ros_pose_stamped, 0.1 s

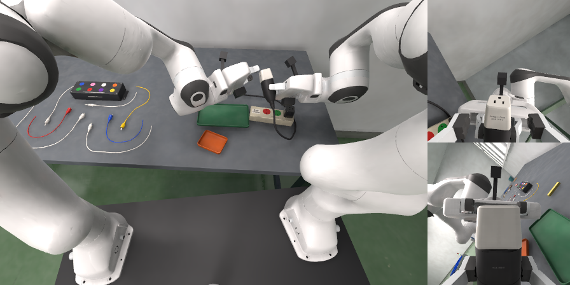R 409 -247 194, 12 99 -1, 59 -8 -81, 45. L 454 -187 225, 27 -95 17, -53 0 85, 68. Camera -94 -7 652, 55 -5 -83, -9 -100 0
right_pose: {position: {x: 0.4093, y: -0.2469, z: 0.1938}, orientation: {x: -0.687, y: -0.179, z: -0.260, w: 0.654}}
right_gripper: {position: 0.0446}
left_pose: {position: {x: 0.4537, y: -0.1875, z: 0.2249}, orientation: {x: 0.638, y: -0.082, z: 0.305, w: 0.702}}
left_gripper: {position: 0.0675}

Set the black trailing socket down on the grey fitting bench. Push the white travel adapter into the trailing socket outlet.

right_pose: {position: {x: 0.4058, y: -0.2441, z: 0.1914}, orientation: {x: -0.698, y: -0.205, z: -0.257, w: 0.636}}
right_gripper: {position: 0.0346}
left_pose: {position: {x: 0.4501, y: -0.1715, z: 0.2236}, orientation: {x: 0.661, y: -0.090, z: 0.296, w: 0.683}}
